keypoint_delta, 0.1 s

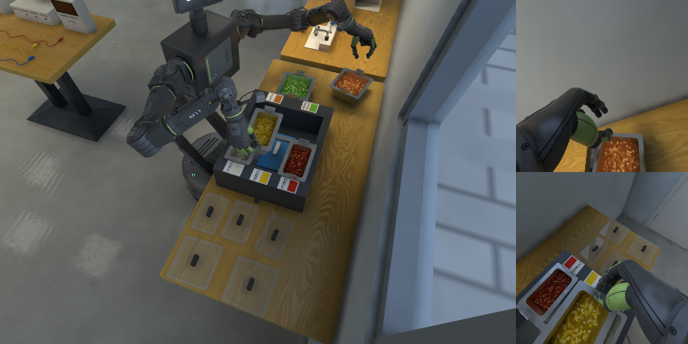R -17 793 623, 41 85 32, -10 39 -91, 0, tips 17 42 124, 21 54 121, 4 54 118, -10 40 66, -22 39 60. L 445 806 1116, 22 96 -18, -96 25 16, 30, tips 15 -24 125, 24 -69 126, 6 -69 125, -10 -40 66, -22 -39 60. Base. Camera 1065, -1 84 54, 100 1 0

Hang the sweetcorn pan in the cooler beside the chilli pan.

R499499499501498507500502498t504532483i499488494m501489493r500500500l500500500 L499499500505500500496502501t501500500i500500500m500500500r500500500l500500499 B500519487
